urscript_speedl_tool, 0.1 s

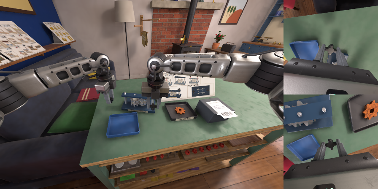R 55 317 338, 0 100 0, 100 0 -4, 35. L -174 329 405, 0 100 0, 16 0 99, 35. Base. Head -1 36. Camera 415, 0 59 81, 100 0 0

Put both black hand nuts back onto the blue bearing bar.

speedl(in_tool([0.185, 0.031, -0.110, 0.01, 0.02, -1.28]), a=5) # right
rq_move(205) # right
speedl(in_tool([-0.062, 0.057, -0.154, 0.00, -0.01, 0.80]), a=5) # left
rq_move(204) # left
set_base([0.000, 0.000, 0.00])
set_head([0.00, 0.00])
